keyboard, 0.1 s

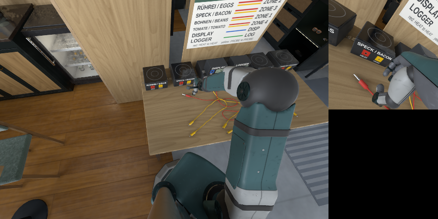R 198 685 510, -11 99 1, 16 1 99, 14, tips 17 27 106, 17 67 108, 6 44 75. Base. Head 42 62. Camera 1579, 0 88 47, 100 0 0

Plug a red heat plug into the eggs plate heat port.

> d4 f16 w1 x1
